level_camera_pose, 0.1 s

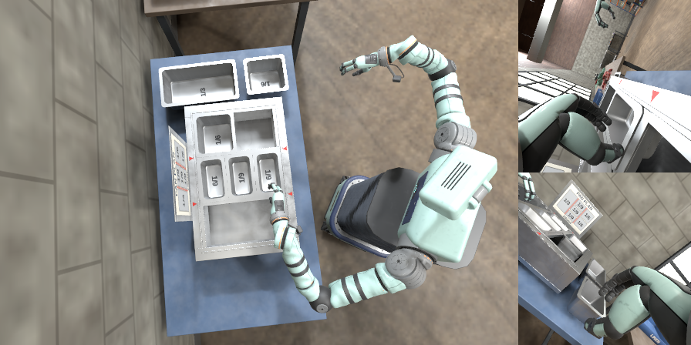R 326 1086 521, -37 93 -1, -93 -37 -2, 37, tips 13 15 104, 18 64 105, 3 65 105. L 44 1167 88, -32 87 37, -7 37 -93, 30, tips 13 -17 104, 18 -59 105, 4 -59 105. Base. Camera 1349, 0 99 14, 100 0 0
R581772380463593499407463498037t500500500i500500500m500500500 L511792272468587537493537407030t500500500i500500500m500500500 B500500500

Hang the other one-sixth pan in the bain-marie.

R581771380463593499407463498038t500501500 L511784272468587537493537407028t500498500i501500500
